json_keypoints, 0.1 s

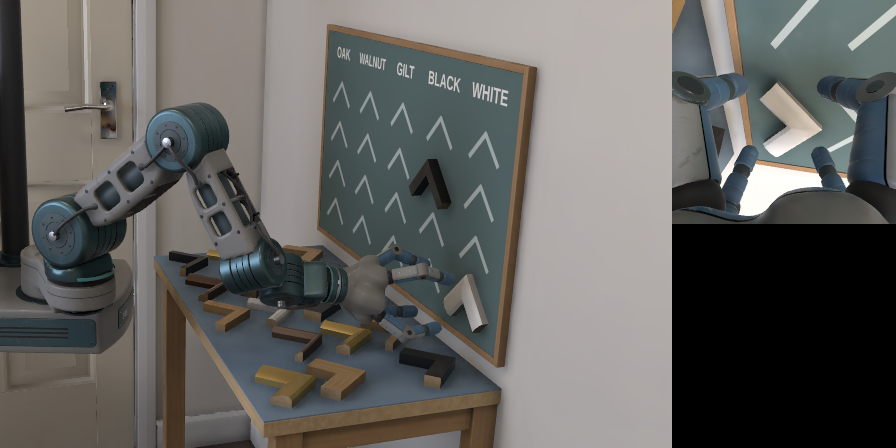R 693 -179 117, 94 29 -18, 33 -63 70, 102, tips 0 -60 157, 57 0 157, 0 60 158, -57 0 157. Base. Camera 406 -1628 641, 9 96 -27, 100 -7 5
{"arm": {"points": [580.7, -213.9, 139.2, 673.3, -140.7, 74.7, 713.6, -217.7, 159.7], "thumb": [0.0, -60.3, 157.3], "index": [56.9, 0.0, 157.0], "middle": [0.0, 60.4, 157.6], "ring": [-56.8, 0.0, 157.0]}, "base": [0.0, 0.0, 0.000]}

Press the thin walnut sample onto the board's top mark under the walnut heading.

{"arm": {"points": [564.9, -201.8, 154.7, 644.7, -132.3, 72.4, 698.9, -203.4, 151.7], "thumb": [0.0, -59.3, 157.3], "index": [58.1, 0.0, 157.1], "middle": [0.0, 59.1, 157.6], "ring": [-58.1, 0.0, 157.1]}, "base": [-0.1, 0.0, 0.000]}
